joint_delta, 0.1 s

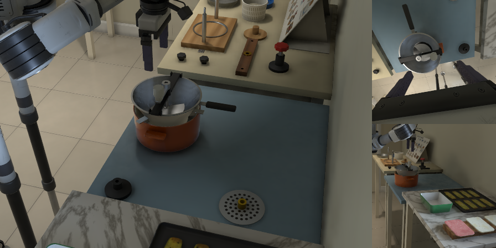R joints 86 110 -63 128 123 -97 70, 550 -78 314, -1 0 -100, -36 -93 0, 110. Torso joints 637. Base. Camera 529 -1112 905, 7 78 -62, 100 -9 0

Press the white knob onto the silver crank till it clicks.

done
